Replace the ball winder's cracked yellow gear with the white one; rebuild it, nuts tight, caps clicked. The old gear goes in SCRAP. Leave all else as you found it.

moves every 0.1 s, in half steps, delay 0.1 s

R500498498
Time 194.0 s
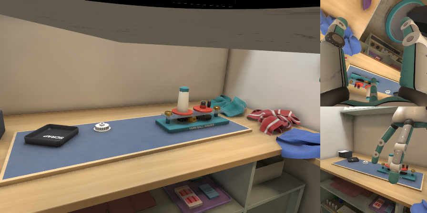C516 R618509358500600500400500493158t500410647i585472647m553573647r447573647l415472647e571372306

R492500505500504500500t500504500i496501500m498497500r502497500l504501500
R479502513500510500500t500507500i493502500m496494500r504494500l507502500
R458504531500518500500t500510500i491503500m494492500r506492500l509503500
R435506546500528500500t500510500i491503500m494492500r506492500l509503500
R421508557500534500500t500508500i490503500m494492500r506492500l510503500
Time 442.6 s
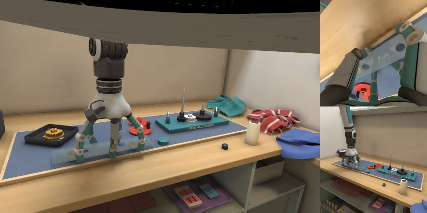C516 R470561371500600500454500589071t500479652i576475646m532545646r468545646l424475646e497406336

R502496498
R502492498t500516492m499497500r501497500
R502488498t500517492m499495501r502496501
R502484498t500517491m499493500r502494500
R502482498t500517491m500489500r501490500
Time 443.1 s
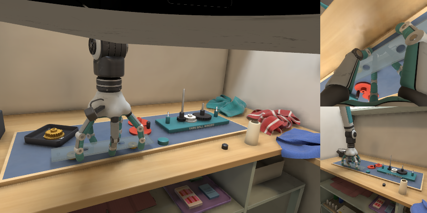C516 R470560370500600500454500589072t500483650i576475646m532548647r468548647l424475646e497405336

R502482500t500517490
R502488500
hold
hold
hold
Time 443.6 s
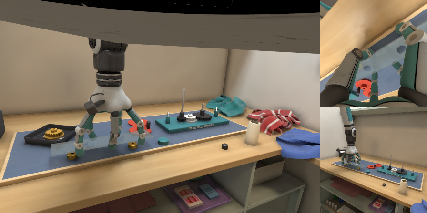C516 R470557371500600500454500589073t500485649i576475646m533549647r468550647l424475646e498403335

R504482500
R510462505
R529444522
R551434541
R564432556
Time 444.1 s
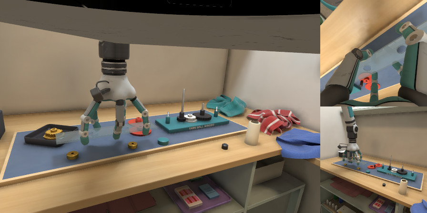C516 R474549374500600500454500589073t500485649i576475646m533549647r468550647l424475646e501398333

R570438562
R574444563
R574444563
R574444565
R574444565
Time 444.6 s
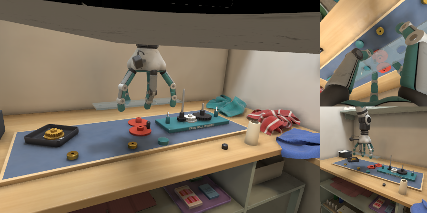C516 R493533391499600500454500589073t500485649i576475646m533549647r468550647l424475646e516390334

R574446565
R576448565502502498500
R578460567
R581470569
R583482571500500500500
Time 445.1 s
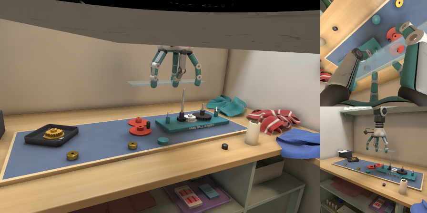C516 R513521409500600500455500589073t500485649i576475646m533549647r468550647l424475646e528388336

R583490573
R585494573
R581498571
R566514556
R549530539
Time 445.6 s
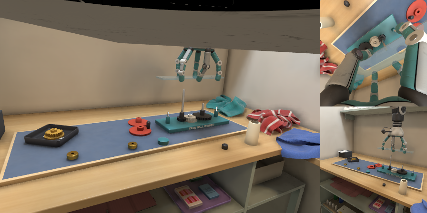C516 R534520429500600500454500589073t500485649i576475646m533549647r468550647l424475646e538396345

R527538520
R508536505
R500522498
hold
hold
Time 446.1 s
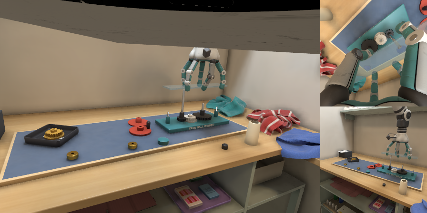C516 R539528433500600500454500589073t500485649i576475646m533549647r468550647l424475646e541405351

R502508498
R502520498
R502542496
R502560498
R502568498
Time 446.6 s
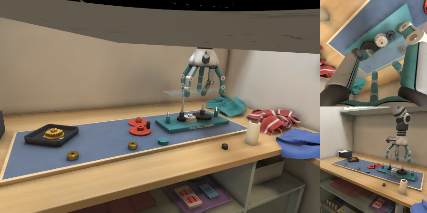C516 R539535433500600500454500589073t500485649i576475646m533549647r468550647l424475646e541407352

R502566498
R502548496
R500528498
R500512498
hold
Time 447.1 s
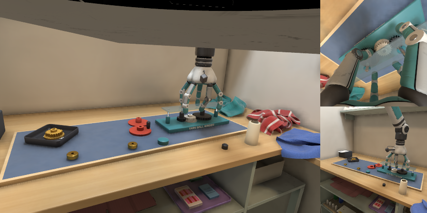C516 R539548433500600500454500589073t500485649i576475646m533549647r468550647l424475646e541417357

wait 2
R502498498
R504502498
R504510498500502500500
R502516498
R500518498
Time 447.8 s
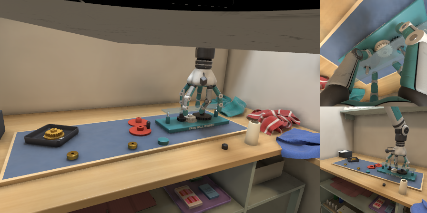C516 R539550433500600500455500589073t500485649i576475646m533549647r468550647l424475646e541418357

R500516498
R502512498
R502508498
hold
hold
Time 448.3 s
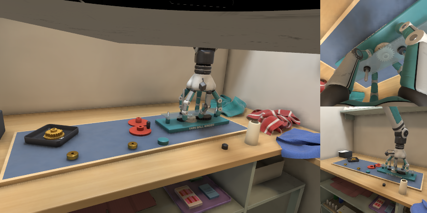C516 R539554433500600500455500589073t500485648i576475646m533549647r468550647l424475646e541421359

R502498498
hold
Rt500500498m505507500r495507500
Rt500495499
Rm506507499r494507499
Rt500495499m505507499r495507499
Rt500495499m504503499r496503499
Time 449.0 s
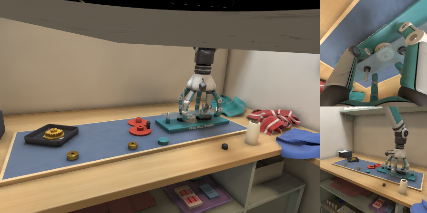C516 R539554433500600500455500589088t500481647i576475646m538556647r463557647l424475646e541421359

Rt500495499r497500500
Rt500494500m501499500
Rm501499500r499499500
Rr499499500
hold
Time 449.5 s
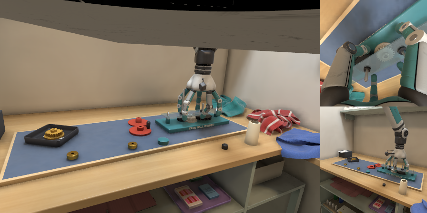C516 R539554433500600500455500589097t500473646i576475646m542558647r459558647l424475646e541421359

hold
R502482498t500481500i496501500m498497500r502497500l504501500
R502462498i492502500m496494500r504495500l507502500
R502432498i490503500m494492500r505492500l510503500
R500410496500496500500i490504500m494491500r506491500l510503500
R494396492500480500500i490504500m493491500r507491500l511504500
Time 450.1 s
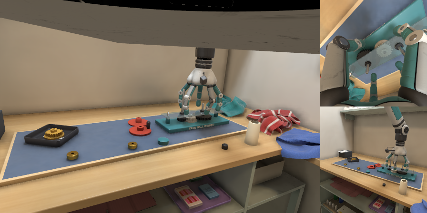C516 R539547433500600500455500589101t500456647i569477646m538553647r462553647l431477646e541416356

R485398487500464500500i489504500m493491500r507491500l511504500
R470414474500460500500i489503500m493491500r507491500l511504500
R454438463500462500500i489503500m497496500r503496500l511503500
R437462448498462500500i489503500m497496500r503496500l511503500
R422480439498458500500t500502500i499501500m499498500l501500500
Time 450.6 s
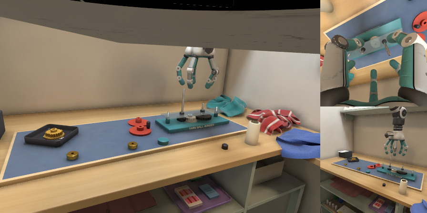C516 R533523428500600501432500573081t500454646i553483646m529540647r471541647l447483646e538398347

R416494433500456500500t500507499i494502499m494492498r506491498l506502499
R416502433500456500500t500499500i498501500m499498500r501498500l502501500
R418508433498456502500t500497500i496501500l504502500
R418514433498458502500i497501501l503501501
R418520435500458500500
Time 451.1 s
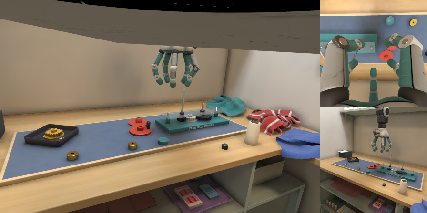C516 R510522411500600500409500541073t500455646i546485646m526536646r474536646l454485646e528390338

R418526435500456500500
R420528435500456502500
R422528435500456502500
R420528435500458500500
R420528435500458500500
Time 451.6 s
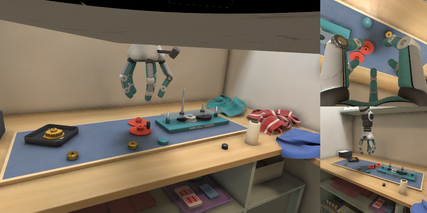C516 R488529394500600501400500501076t500454646i544486647m527537647r473537647l456486647e516389333

R420530435498456502500
R420528437498456502500
R420528437500456500500
R420528435500458500500
R422528437500458502500
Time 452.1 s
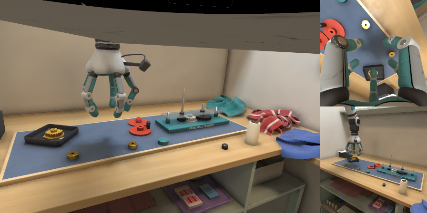C516 R465538377501600500408501461076t500454646i544486647m527537647r473537647l456486647e502393329

R428526442500460502500
R447518455500470502500
R466510470500482502500
R485502487500492502500
R498500496
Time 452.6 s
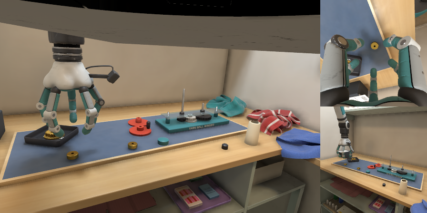C516 R449544364500600500424500435076t500454646i544486647m527537647r473537647l456486647e491397324

R502498498
R502498498500500500500
hold
R502500498t500501500i498501500m499499500r501498500l502501500
R502514498t500505500i495502500m497496500r503496500l505502500
